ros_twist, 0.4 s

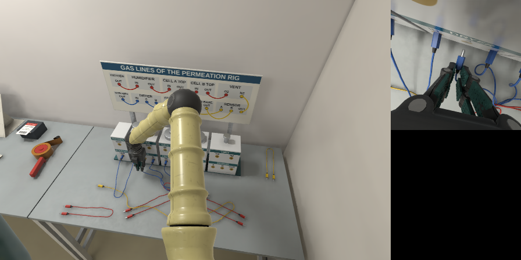R 820 -167 928, 4 -1 -100, -45 -89 -1, 13. Camera -8 -194 1945, 69 -25 -68, -32 -95 3

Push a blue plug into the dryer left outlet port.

twist: {linear: {x: 0.015, y: -0.010, z: 0.002}, angular: {x: 0.03, y: 0.07, z: -0.01}}
gripper: {position: 0.000}
